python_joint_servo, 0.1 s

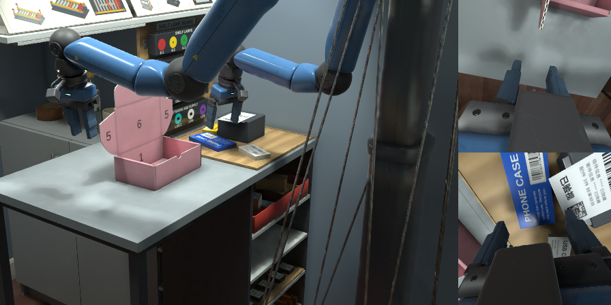R joints 0 4 97 -4 -89 16, 510 -233 93, 21 -7 -97, -29 -96 1, 88. L joints 9 29 76 9 -107 -93, 594 264 172, -1 -16 -99, -100 -5 2, 41. Torso joints 839. Base. Camera -482 1263 627, 51 -79 -33, -84 -55 2
right.servo_j([0.005, 0.078, 1.689, -0.072, -1.552, 0.287])
right.gripper.move(0.088)
left.servo_j([0.160, 0.505, 1.334, 0.164, -1.868, -1.629])
left.gripper.move(0.041)
torso.move(0.839)
base.move(0.000, 0.000, 0.000)

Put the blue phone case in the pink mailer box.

right.servo_j([0.019, 0.096, 1.549, -0.057, -1.436, 0.279])
left.servo_j([0.149, 0.527, 1.289, 0.158, -1.851, -1.622])
torso.move(0.838)
base.move(0.000, 0.000, 0.001)
